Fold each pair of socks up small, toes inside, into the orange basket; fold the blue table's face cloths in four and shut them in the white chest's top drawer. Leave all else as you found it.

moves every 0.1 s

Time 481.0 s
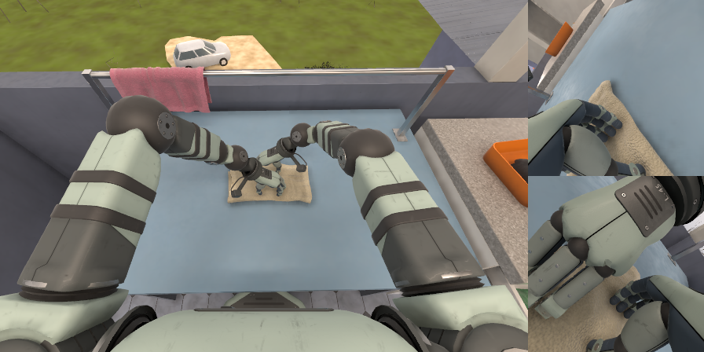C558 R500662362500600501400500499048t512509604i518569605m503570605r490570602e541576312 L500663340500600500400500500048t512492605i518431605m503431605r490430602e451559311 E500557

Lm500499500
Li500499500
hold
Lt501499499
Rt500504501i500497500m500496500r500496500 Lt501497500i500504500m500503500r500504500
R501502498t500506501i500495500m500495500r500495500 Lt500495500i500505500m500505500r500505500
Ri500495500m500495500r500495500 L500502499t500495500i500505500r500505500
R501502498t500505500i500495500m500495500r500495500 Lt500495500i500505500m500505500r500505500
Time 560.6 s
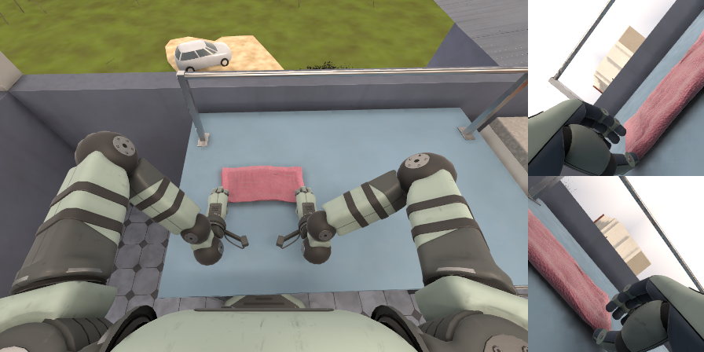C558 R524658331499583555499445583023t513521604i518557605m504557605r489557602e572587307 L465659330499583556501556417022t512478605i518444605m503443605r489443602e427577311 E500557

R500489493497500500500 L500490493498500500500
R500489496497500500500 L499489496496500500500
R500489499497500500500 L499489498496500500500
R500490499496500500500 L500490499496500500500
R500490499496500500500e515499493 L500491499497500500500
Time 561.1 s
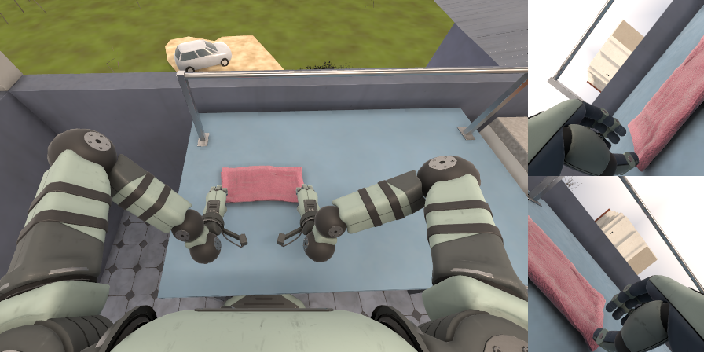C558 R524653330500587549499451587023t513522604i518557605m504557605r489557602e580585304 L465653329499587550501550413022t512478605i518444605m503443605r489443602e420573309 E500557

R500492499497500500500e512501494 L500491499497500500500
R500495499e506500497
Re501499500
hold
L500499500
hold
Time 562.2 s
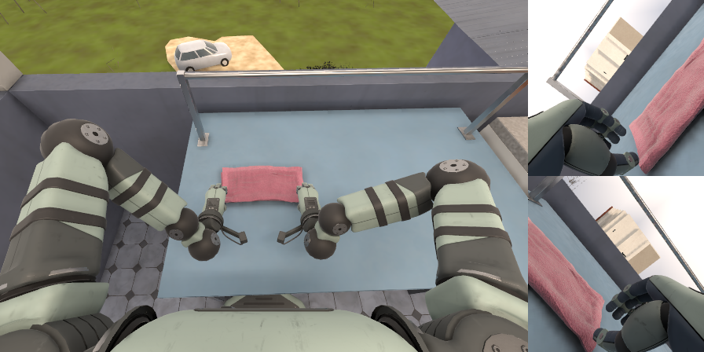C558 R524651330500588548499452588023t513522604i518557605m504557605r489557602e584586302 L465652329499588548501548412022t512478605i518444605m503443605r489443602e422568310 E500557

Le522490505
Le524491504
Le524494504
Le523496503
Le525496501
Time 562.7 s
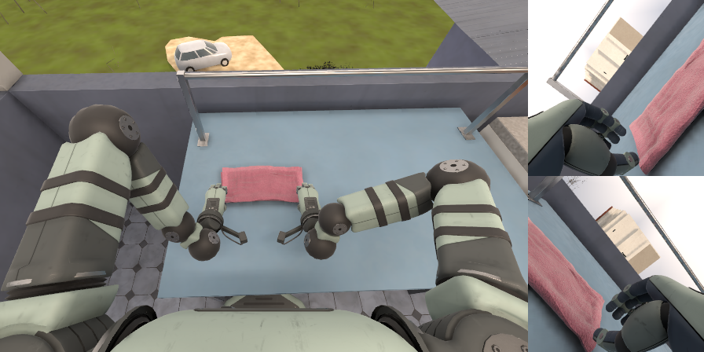C558 R524651330500588548499452588023t513522604i518557605m504557605r489557602e584586302 L465652329499588548501548412022t512478605i518444605m503443605r489443602e435563312 E500557

Le527500502
Re497494503 Le521500501
R499499499e494485506
Re490478509
Re488478509
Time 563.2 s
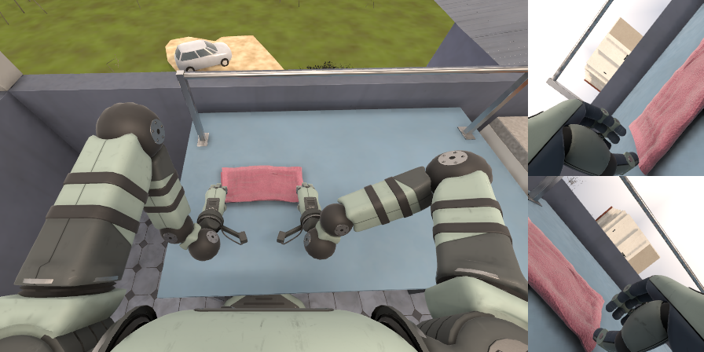C558 R524651330500588548499452588023t513522604i518557605m504557605r489557602e581580304 L465651329499588548501548412022t512478605i518444605m503443605r489443602e444563312 E500557

Re486479510
Re485480508
Re483481507
Re482482508
Re481483506
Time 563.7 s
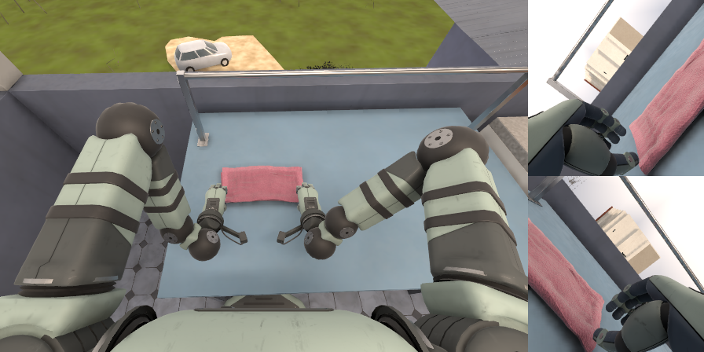C558 R524651330500588548499452588023t513522604i518557605m504557605r489557602e572570309 L465652329499588548501548412022t512478605i518444605m503443605r489443602e444563312 E500557

Re479487505
Re478489505
Re476491505
R500499499e476493505
Re475495503
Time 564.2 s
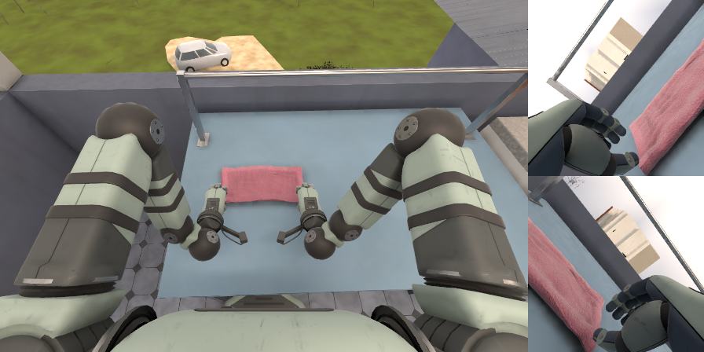C558 R524651330500588548499452588023t513522604i518557605m504557605r489557602e560564311 L465652329499588548501548412022t512478605i518444605m503443605r489443602e444563312 E500557

Re475496501
Re473499501
Re471502501
Rt500499500i500502500m500502500r500502500e472503500
R499498500499498500500t500495500i500505500m500505500r500505500e482500499 L500498501499503500500t500504500i500496501m500496500r500496500
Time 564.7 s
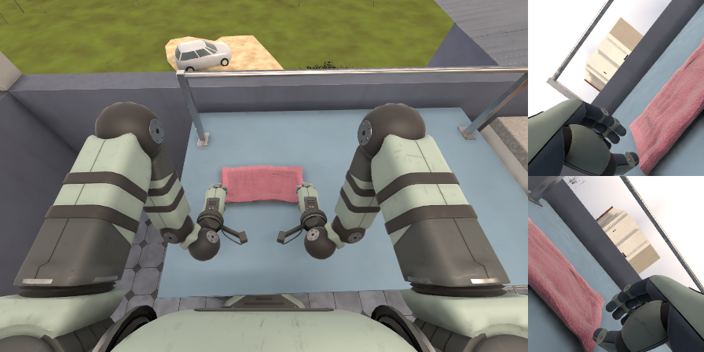C558 R524651330500588548499452588023t513521604i518557605m503557605r489557602e544563312 L465651329499588548501548412022t512478605i518444605m503443605r489443602e444563312 E500557

R498496502498494500500t500492500i500508500m500508500r500508500e497493499 L501496505498506501500t500507500i500492501m500493500r500493500
R498495503498491500500t500490500i500510500m500510500r500510500 L502494508498509501500t500510500i500490500m500490500r500490500
R498494504497490499500t500492500i500508500m500508500r500508500 L502494510497510501500t500510500i500490500m500491500r500491500
R496493504496489499500i500505500 L503493510496511501500m500494500r500494500
R496494504496488499500t500497500 L503493511496512501500i500497500
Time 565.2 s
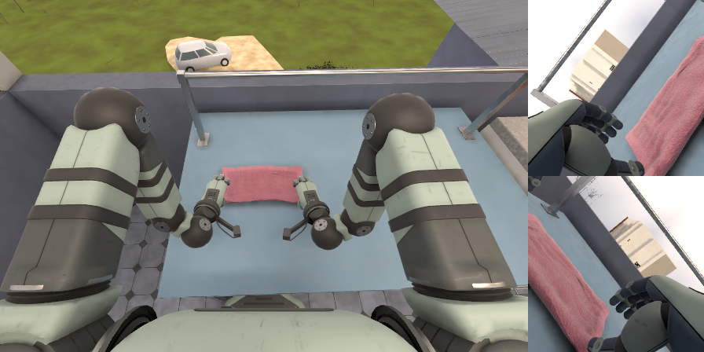C558 R522648332494590543484457589046t513510604i518569605m503569605r489569602e547557311 L466649334505590543486543411046t512490605i518431606m503432605r489431602e442554311 E500557

R495494504496487499500 L504493512496513501500
R495494504496487499500e557489490 L504494513496513502500e480483494
R495493505496486499500e541485489 L504494513496514502500e484484494
R494494505495485499500 L504494513495515501500e494484494
R493496504495485499500 L504496513495515501500e500486495
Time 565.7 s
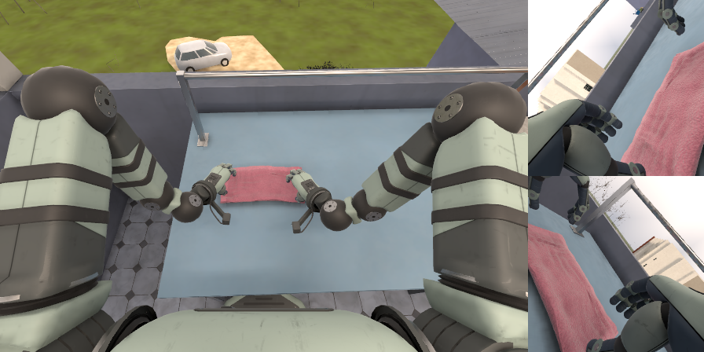C558 R518646335486593533461464585048t513509604i518569605m503569605r489570602e567550307 L469646341513593533463536414048t512491605i518431606m503431605r489430602e435545308 E500557

R492497504495485498500 L504497514495515501500
R491498504495484498500 L506498515495516502500
R491498504496484497500 L507498514496516503500
R491499503496484496500 L509499514496516504500
R490500503497484496500 L509500513497517504500
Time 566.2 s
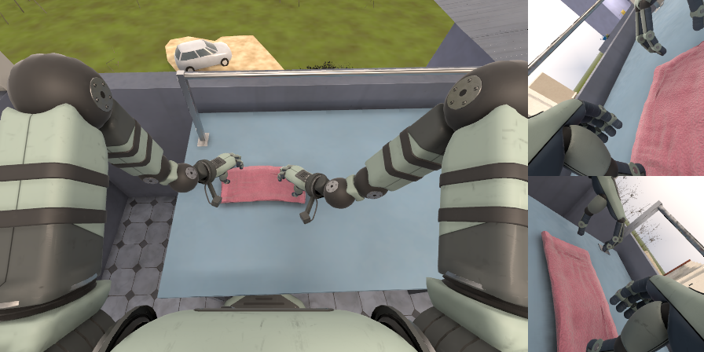C558 R514645337483597520436474573048t513509604i518569605m503569605r489570602e564542305 L472646349516596521438526426048t512491605i518431606m503431605r489430602e438541306 E500557

R488501503497483496500 L510500513497517504500
R488501502497483496500 L512501512497517504500
R488501502497483496500 L514501512497516504500
R488501502497484496500 L514501511497516504500
R487501501497484496500 L514502510497516504500
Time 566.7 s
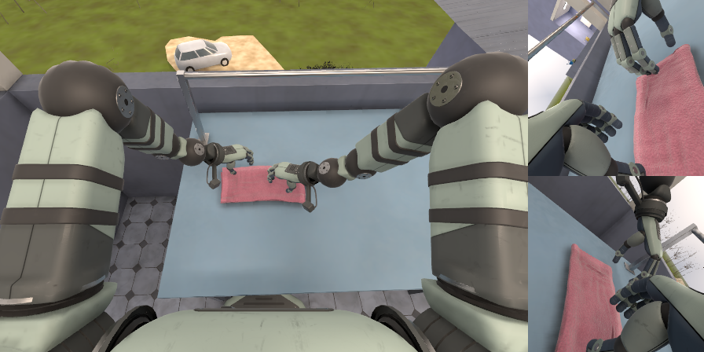C558 R508646338486599510415483550048t513509604i518569605m503569605r489570602e557541305 L479646355514599511416517448048t512491605i518431606m503431605r489430602e443545308 E500557

R487502501497484496500 L514502508497516504500
R487502501497485496500 L514503507497515504500
R487503501498485496500 L514503507498515504500
R487504501498485496500 L515503505498515504500
R486505501499486496500 L516505504499514504500
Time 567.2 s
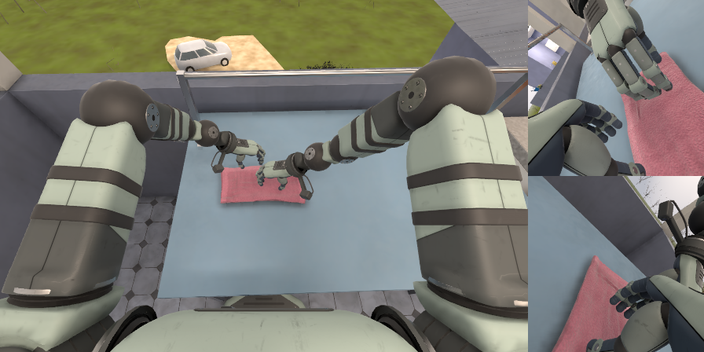C558 R501648339493600502403492525048t513509604i518569605m503569605r489570602e549543307 L486648360508600502404508474048t512491605i518431606m503431605r489430602e447553310 E500557

R485507500500487497500 L518508502499513504500
R485510499500487497500 L518510500500513503500
R488512499500488496500 L515511500500512503500
R492513499500489496500e492518505 L511513499500511503500
R496516499500493498500e499519505 L506516499500507502500
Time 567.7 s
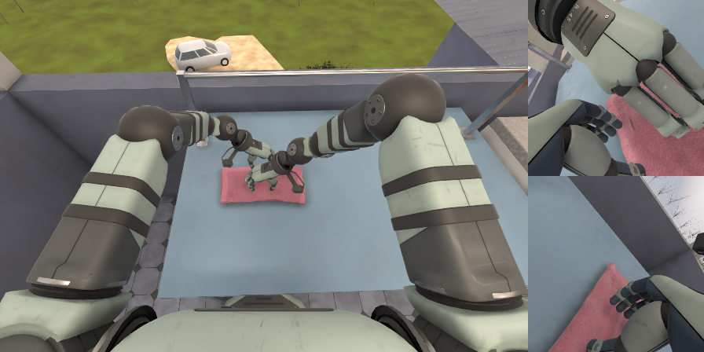C558 R495654339500600500400500502048t513509604i518569605m503569605r489570602e542550309 L494654361501600500400501497048t512491605i518431606m503431605r489430602e452565312 E500557

R499520499 L502520498500503501500
R500516499500499500500 L500515498
L500507498
L500500499
hold
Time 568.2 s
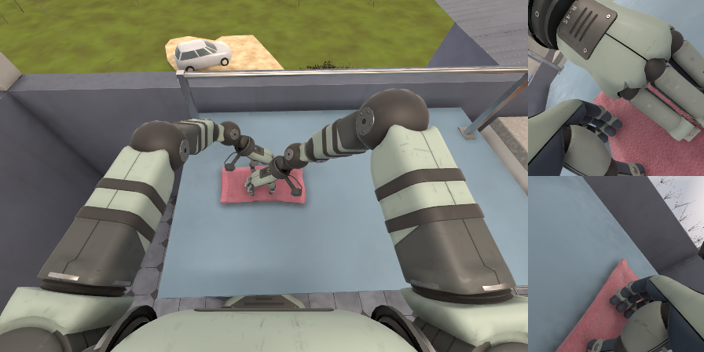C558 R494660339500600500400500499048t513509604i518569605m503569605r489570602e542556310 L494661361500600500400500499048t512491605i518431606m503431605r489430602e452572312 E500557

hold
R503501499 L501501498
R505503500 L502503499
R505504499 L503503499
R502503499 L502503498
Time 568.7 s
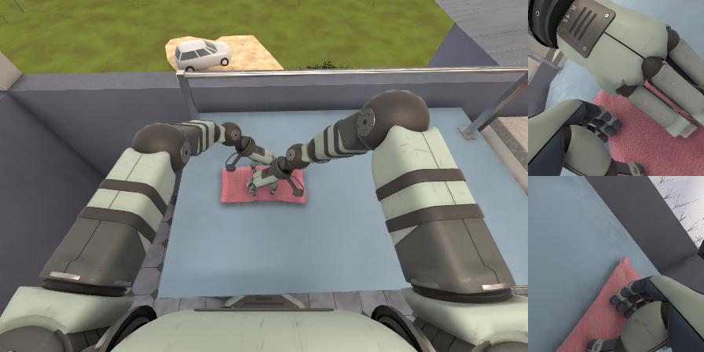C558 R496661340500600500400500499048t513509604i518569605m503569605r489570602e543556310 L495662361500600500400500499048t512491605i518431606m503431605r489430602e452573312 E500557

R501503499 L500503497
R500503499 L500502498
R500502499 L500502498
R500502499
R500502499 Lt501500499m500499500
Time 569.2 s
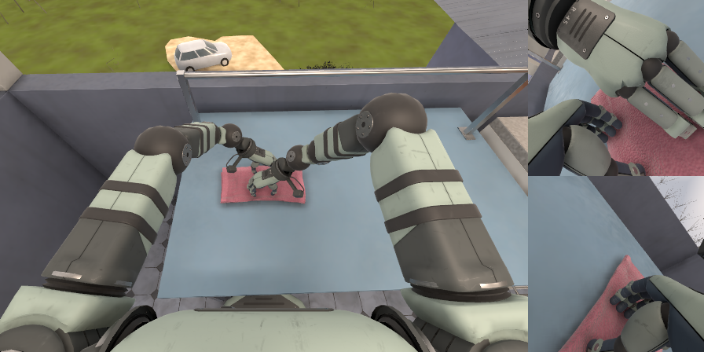C558 R496662340500600500400500499048t513509604i518569605m503569605r489570602e543558311 L495663361500600500400500499048t512491605i518431606m503431605r489430602e452574312 E500557

R500502499 L500502498
hold
hold
Rt500502500i500499500r500499500 Lt501498500m500500501r500501500
Rt500505500i500496500m500496500r500496500 Lt501495500i500504499m500504500r500504500
R500502498t500506500i500495500r500495500 L499502498t500494501i500505500m500505500r500505500
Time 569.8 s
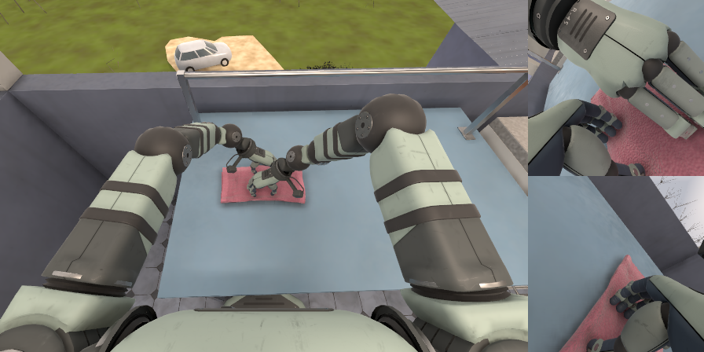C558 R496663340500600500400500499046t513510604i518568605m503568605r489568602e543558311 L495663361501600500400501499046t512491604i518431605m503432605r489432602e452575312 E500557

Ri500495500m500496500r500495500 Li500505500m500505500r500505500
Rt500505500i500495500m500496500r500495500 L499502498t500495500i500505500m500505500r500505500
R501502499i500495500m500496500r500495500 Li500505500m500505500r500505500
Rt500504500i500495500m500496500r500495500 L500503498t500495500i500505500m500505500r500506500
R501503499t500504500i500495500m500496500r500495500 Lt500496500i500505500m500505500r500506500
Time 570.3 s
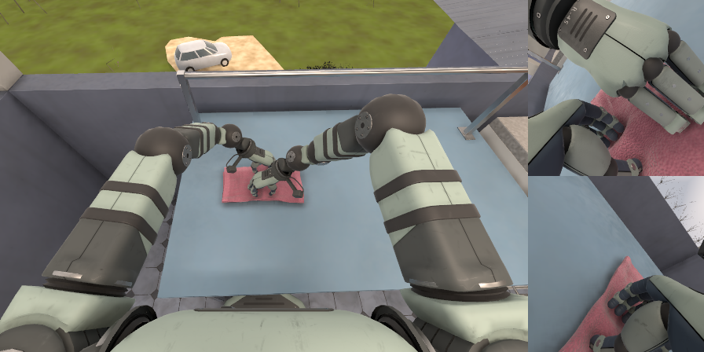C558 R496663340500600500400500499036t512514604i518562605m503562605r489560602e543558311 L495663361501600501400501499034t512486604i518438605m503439605r489440602e452575312 E500557

Rt500504500i500495500m500496501r500495500 Lt500495500i500505500m500505500r500506500
Rt500505500i500495500m500496501r500495500 Lt500495500i500505500m500505500r500506500
R501502499i500495500m500496500r500495500 Lt500495500i500505500m500505500r500506500
Rt500505500i500494500m500495500r500495500 Lt500494500i500505500m500505500r500506500
Rt500506500i500494500m500495500r500495500 Lt500494500i500505500m500505500r500506500
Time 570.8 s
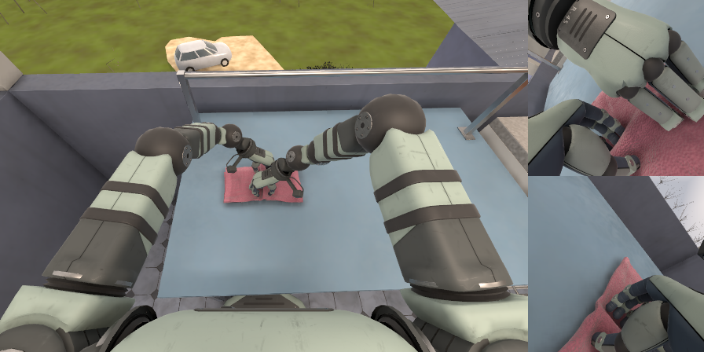C558 R496663340500600500400500499026t512518605i518556606m504557605r489553602e543558311 L495663361501600501400501499023t512481605i518445605m503446605r489449603e452575312 E500557

Ri500494500m500495500r500495500 Lt500494500i500506500m500505500r500506500
Rt500506500i500493500m500495500r500495500 Lt501493500i500506500m500505500r500506500
Rt500506499i500493499m500495500r500494500 Lt501492500i500506500m500505500r500506499
Rt500507499i500492499m500495500r500494500 L499502498t501491499i500507499m500505500r500507499
Ri500492499m500495500r500494499 Lt500496499i500508499m500506500
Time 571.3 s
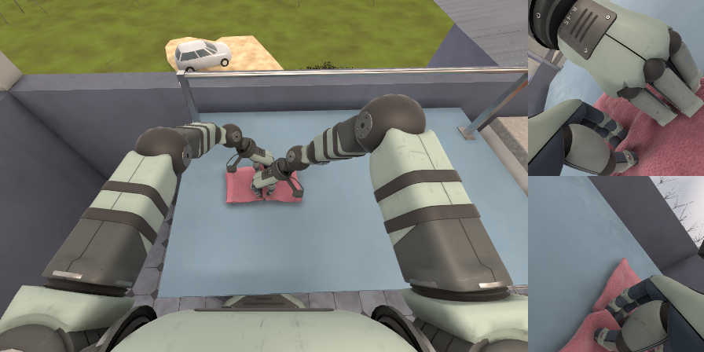C558 R496663340500600500400500499014t512523605i518548606m504549605r489546603e543558311 L495663361501600501400501499013t512476606i518450606m503452606r489458602e452575312 E500557

Rt501506500m500495500r500493499 L499503498i500508499m500506499
Rt501501500i500497499m500495500 Li500508499m500507499
Rm500494500 Li500508498m500502499
Ri500499499m500494499 Lt501485497i499508497m500505498
Rt501506499i500497499m500497499 Lt503470489i498515493m501509495
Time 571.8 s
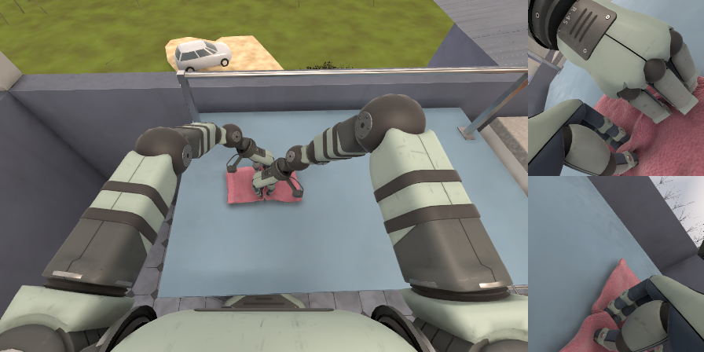C558 R495662340499600500400499498011t512521605i518546606m503545606r489540602e543558311 L496663361501600501400501499009t512478605i518456606m503455606r489461602e452575312 E500557

Rt502521494i499489496m500494496 Lt506459479i497523488m501513493
Rt504534486i498482492m501491494 Lt506460478i497524487
Rt506541479i498478488m501488493 Lm500514492
hold
R501502498i498478488m500488494 Li497525487
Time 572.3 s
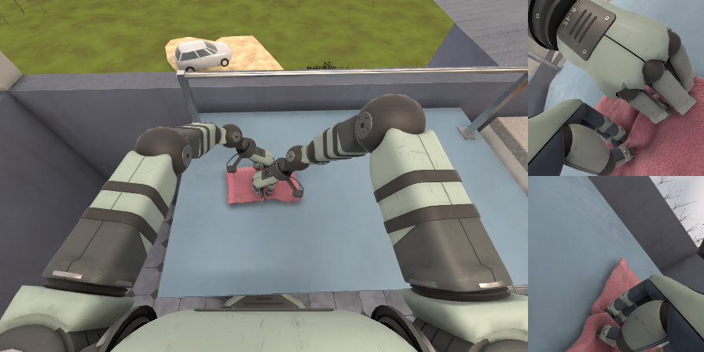C558 R496662340500600500400500498005t511526604i517544605m503544605r489541603e542558311 L496663361501600500400501499003t512471604i518456606m504455606r489461602e452575312 E500557

Rt507539479i498477488m501487494 Lt506463479m501515492
Rr501497499
R501503498t506540478i498477488m499487493 Lt507462479i497525486
Rm499487493 Lt507461478
hold
Rt507541478i497477487m500486493
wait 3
R501503498
hold
R501502498
L499503499
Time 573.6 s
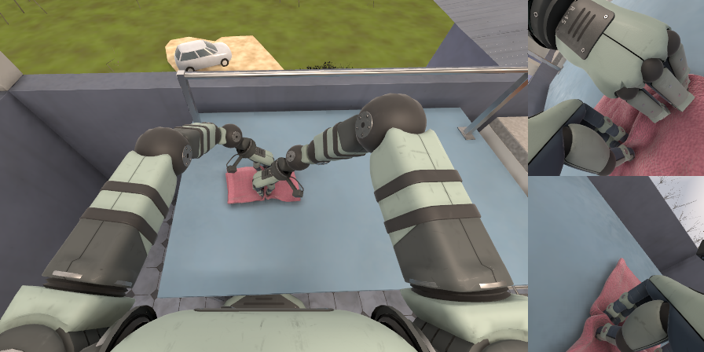C558 R496662340499600500400499499005t512525605i518542605m504542606r489541603e543558311 L496663361501600500400501499002t512471604i518456606m502456606r489461602e452575312 E500557

R501503498
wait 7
L498502499
hold
hold
R501498498 L499498499
R501493498 L498492499
R501488499499501499500t507542477 L499487499m503514493
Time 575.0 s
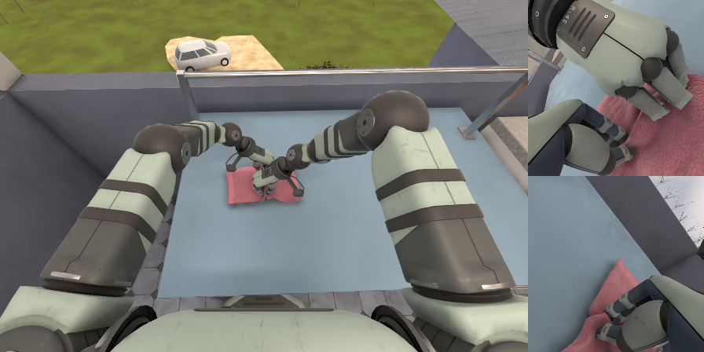C558 R496660340500600500400500499004t512525605i518542605m504542606r489541603e543556310 L495661361500600500400500499002t512471604i518456606m502457606r489461602e452573312 E500557

R500484499 L500483498500500501500
R500481498 L500481498i496526486
R500481498 L500481498500499500500
R501480498500500499500 L501480498
R502479498 L502479498500500499500m502514492
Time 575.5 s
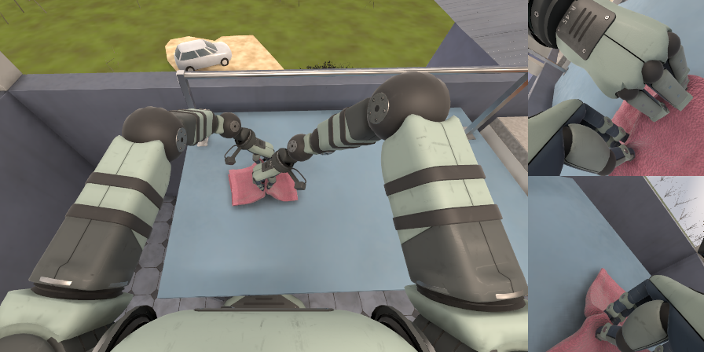C558 R496651340501600499400501499004t512525605i518542605m504542606r489541603e543548308 L496651361500600500400500498002t512471604i519457606m502457606r489461602e453564311 E500557

R504478497500500498500 L504478497500501498500t506461478
R505478497500500498500 L505477496
R507477496500500498500 L506477495500500498500
R508477496500500498500 L507477495
R508479496500500498500 L508478495500500498500
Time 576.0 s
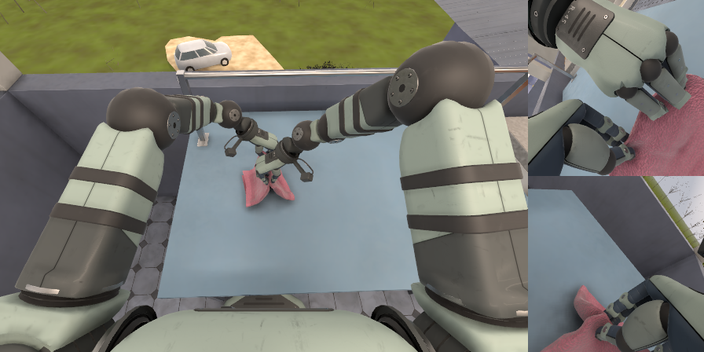C558 R500639338505600500400505499004t512525605i518541605m504542606r489541603e544537304 L499640359504600500400504499002t512471604i519456606m504457606r489461602e454555310 E500557

R509480496500500498500 L509480495500500498500
R510481496500500497500 L510481495500500497500
R511482496501500496500 L511482495501500497500
R512483495501500496500 L512483495501500496500
R513484495501500496500 L513484495501501496500
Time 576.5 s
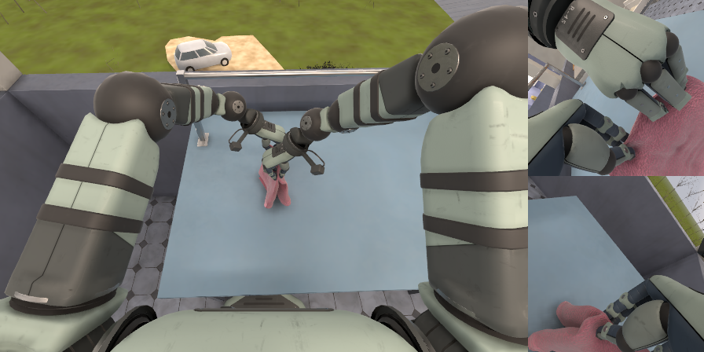C558 R506629336511599501401511500003t511526605i518541605m504542606r489541603e544528298 L505630357510600501400510499002t512471604i519456606m504456606r489461602e455548308 E500557

R514485495501500496500m500486492 L514485495501501496500
R515486495501500496500 L515486494501500496500
R516487495501500497500 L515486494501500496500
R515488495501500497500i497477487 L515488495501500497500
R514489495501500497500 L515490495501500497500
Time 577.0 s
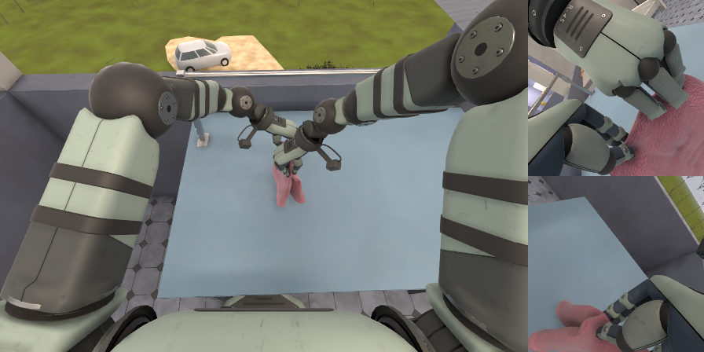C558 R514623334517599503401517500003t511526605i518541605m504542606r489541603e546520292 L513623355516599503401516499002t512471604i519456606m504456606r489461602e457544306 E500557

R514491496501500497500 L514491495501500497500
R513493495500500497500 L513492495
R511493496t507542477 L511493496501500498500
R507495497501500499500 L506495497
Rm501486492 L502498498
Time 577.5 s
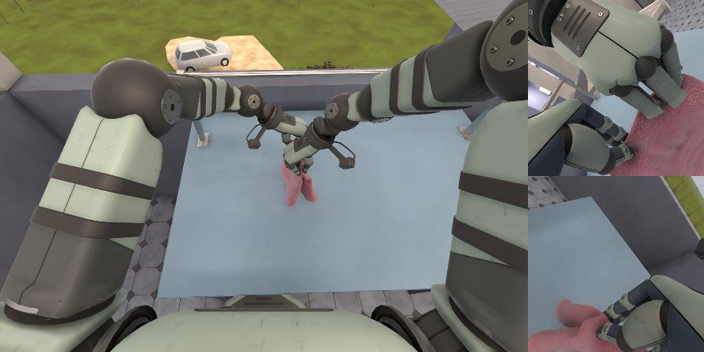C558 R519619333520598504402520500003t511526605i518541605m504542606r489541603e547516289 L519620354519598504402519500002t513471604i519456606m504456607r489461602e459542305 E500557

Ri497477487
hold
hold
hold
hold
